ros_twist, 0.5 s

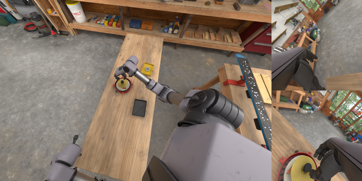R 537 -336 143, 0 -1 -100, 84 54 -1, 36, tips 15 21 124, 23 72 125, 5 72 125, -11 40 66, -27 38 60. L 451 295 159, -10 21 -97, -69 -72 -9, 96, tips 15 12 123, 26 -105 124, 5 -106 125, -16 -106 122, -40 -102 103. Base. Camera 193 -50 831, 23 -34 -91, -83 -55 0

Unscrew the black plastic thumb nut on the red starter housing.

right_twist: {linear: {x: -0.001, y: 0.001, z: -0.094}, angular: {x: 0.00, y: -0.01, z: 0.06}}
right_gripper: {position: 0.023}
right_thumb: {thumb_x: 0.000, thumb_y: 0.011, thumb_z: 0.000}
right_index: {index_x: -0.002, index_y: -0.016, index_z: 0.000}
right_middle: {middle_x: 0.000, middle_y: -0.013, middle_z: 0.000}
right_ring: {ring_x: 0.000, ring_y: 0.000, ring_z: 0.000}
right_little: {little_x: 0.000, little_y: 0.000, little_z: 0.000}
left_twist: {linear: {x: 0.000, y: 0.000, z: 0.000}, angular: {x: 0.00, y: 0.00, z: 0.00}}
left_gripper: {position: 0.096}
left_thumb: {thumb_x: 0.000, thumb_y: 0.000, thumb_z: 0.000}
left_index: {index_x: 0.000, index_y: 0.000, index_z: 0.000}
left_middle: {middle_x: 0.000, middle_y: 0.000, middle_z: 0.000}
left_ring: {ring_x: 0.000, ring_y: 0.000, ring_z: 0.000}
left_little: {little_x: 0.000, little_y: 0.000, little_z: 0.000}
cmd_vel: {linear: {x: 0.000, y: 0.000}, angular: {z: 0.000}}
